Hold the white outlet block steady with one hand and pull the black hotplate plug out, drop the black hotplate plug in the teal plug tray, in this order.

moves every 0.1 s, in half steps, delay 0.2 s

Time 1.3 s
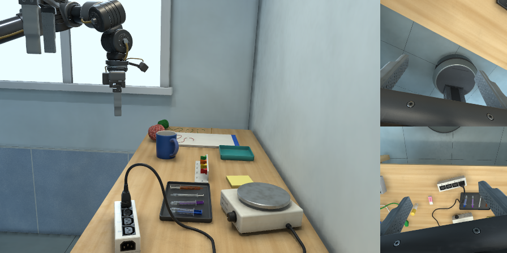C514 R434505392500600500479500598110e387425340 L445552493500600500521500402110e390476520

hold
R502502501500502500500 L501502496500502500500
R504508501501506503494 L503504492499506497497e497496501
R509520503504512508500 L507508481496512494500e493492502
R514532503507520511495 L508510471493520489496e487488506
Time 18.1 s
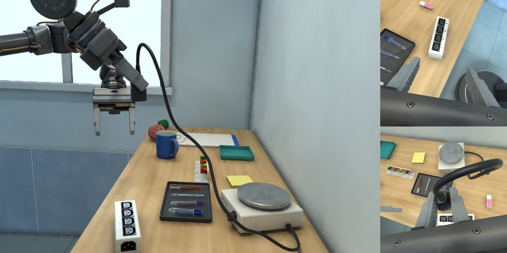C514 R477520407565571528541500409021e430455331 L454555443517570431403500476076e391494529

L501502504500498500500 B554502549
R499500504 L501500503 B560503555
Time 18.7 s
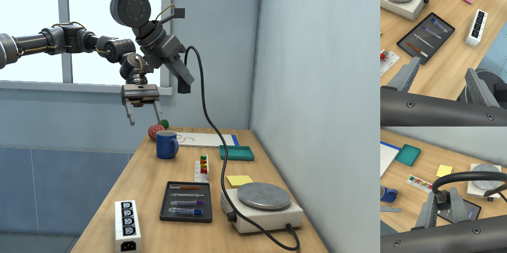C514 R502521450557571541559500419021e470455363 L472556480532571437411500455076e392494550

B568504563
B564504559
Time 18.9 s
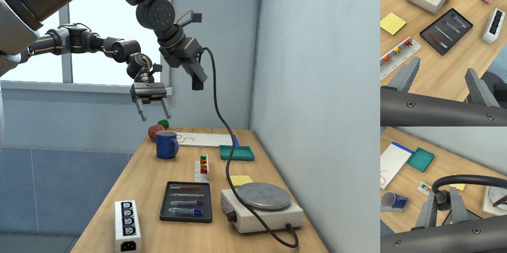C514 R511521471552571547567500425021e487456381 L478556498538570440415500447076e391494560

B559503553
B551502546
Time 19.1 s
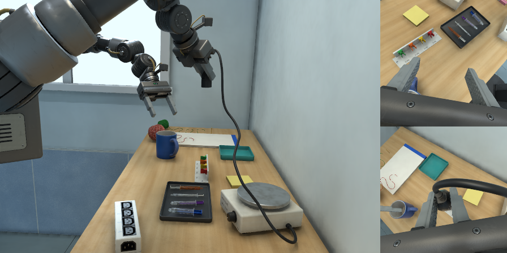C514 R517521492548571551573500432021e501456400 L482556516543570443420500439076e390494570

B543502539
R498496495 B534501532
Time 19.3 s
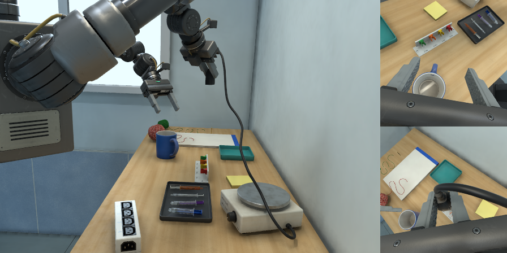C514 R521521511544571555578500438021e512456418 L484556532547570447426500433076e387494578

L498496495 B523501521
R496494494 B512501511
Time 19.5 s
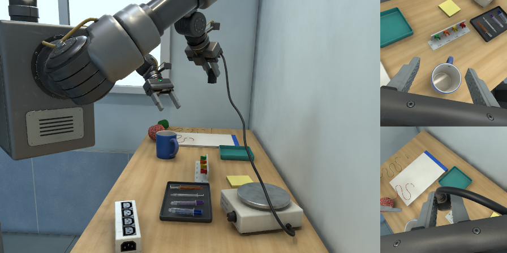C514 R523521525540571558582500443021e520456432 L485556544550570450430500429076e386494584

R498496493
R498494493
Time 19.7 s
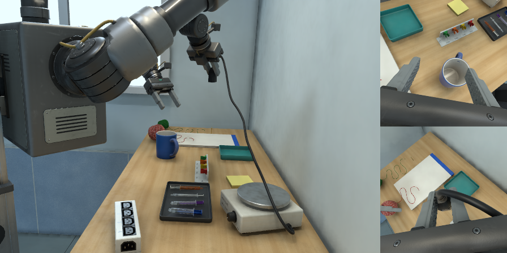C514 R523521532539571559584500445021e524456439 L485556549552570451432500427076e385494587

L499498497
hold
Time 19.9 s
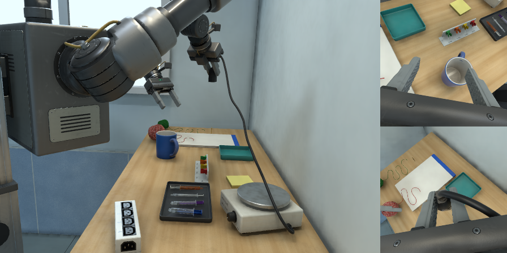C514 R524521534538571559584500446021e525456441 L485556552552570452432500426076e385494588

hold
hold
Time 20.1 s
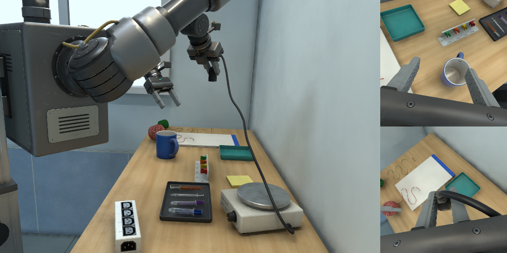C514 R524521533538571560584500446021e525456440 L485555550552570452432500426076e385494588

L498498499500502500500
L499498497
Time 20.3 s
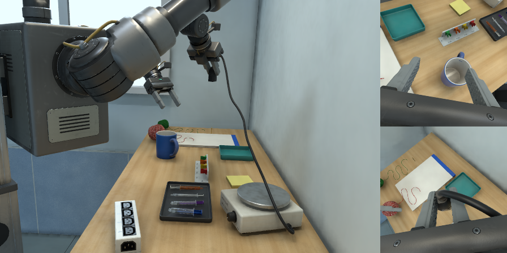C514 R524521534538571559584500446021e525456440 L485556551552570452433500426076e385494588

hold
hold
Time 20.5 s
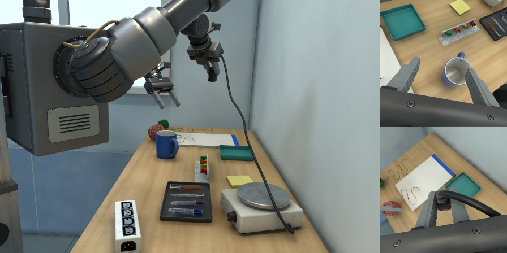C514 R524521533538571560584500446021e525456440 L485556551552570452432500426076e385494588

hold
R500502500499504502500
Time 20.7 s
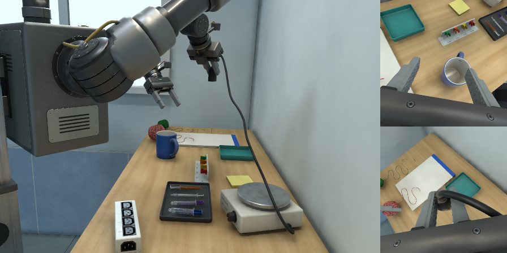C514 R523521533538571560584500446021e525456440 L485556551552570452432500427076e385494588

R504506501501508504500
R508514503500516506500
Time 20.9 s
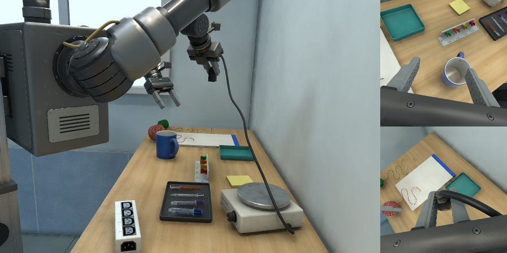C514 R523521534538571560584500446021e525456440 L485556551552570452432500427076e385494588

R512520507500522511500
R514528507501530515500
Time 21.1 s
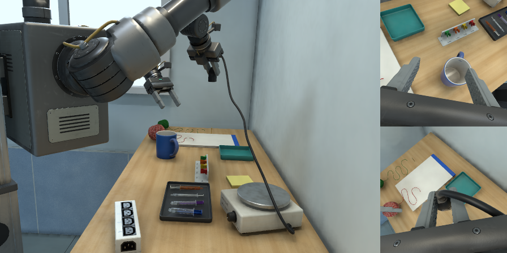C514 R524521533538571559583502444021e525456441 L485556551552570452432500427076e385494588

R518532509500536517500
R519534507500538517500
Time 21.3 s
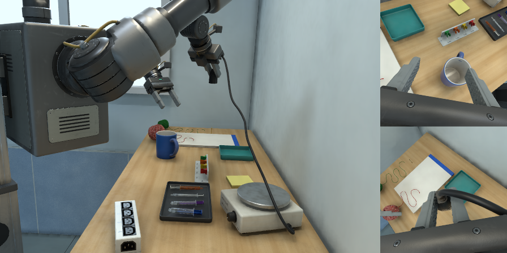C514 R525523533539572557580503440021e524457443 L485556551552570452432500427076e385494588

R519534507502538518500
R519534507502538518500
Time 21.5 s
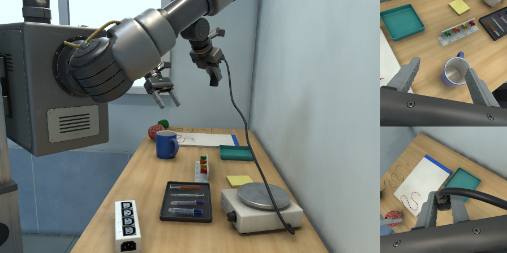C514 R527526534542574552571509430021e524458446 L485556551552570452432500427076e385494588

R519534507502538518500
R519534507501538520500
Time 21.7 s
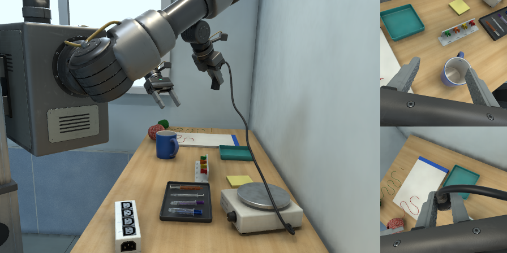C514 R529529535543577548561514422021e523460449 L484556551552570452432500427076e385494588

R517536506501538520500e491520531
R517536506501538520500e482508532
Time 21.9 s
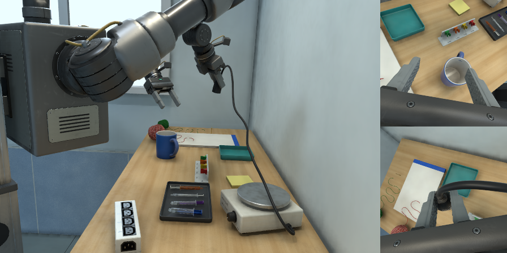C514 R530533536544579543550518415021e523462453 L485556551552570452432500427076e385494588

R517534506502538518500e480506531
R517532506502538518500e485514531
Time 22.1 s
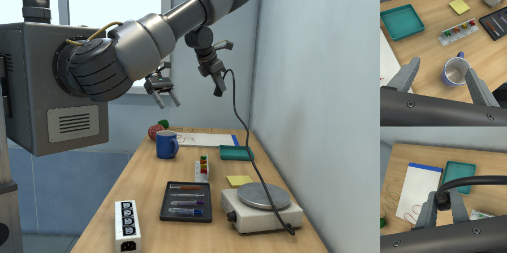C514 R532536536544582538538522410021e522465456 L485556551552570452432500427076e385494588

R517534506502538518500e492524529
R516534508501538520500e487518529
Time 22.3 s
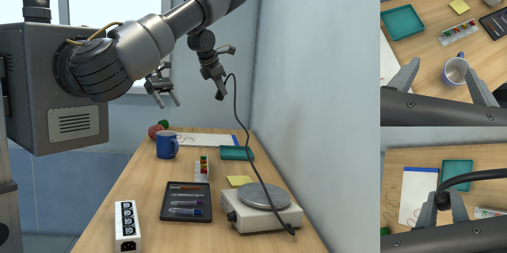C514 R534540537543584533524524406021e520465458 L485556551552570452432500427076e385494588

R517534506501538520500e485516529
R515532505502538518500
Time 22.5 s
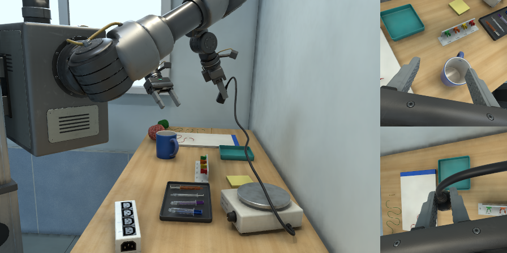C514 R535542537542586529514526404021e520467461 L484556551552570452432500427076e385494588

R511530504502538518500
R509530503501538520500
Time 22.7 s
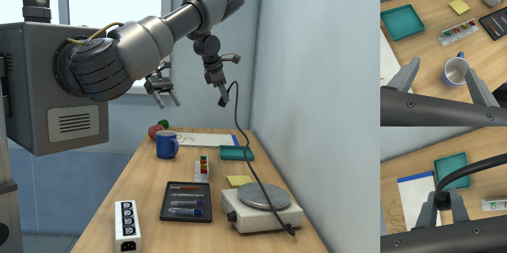C514 R537546538539589524497527404021e518469464 L485556551552570452432500427076e385494588

R511528504501538520500
R511530504502536518500
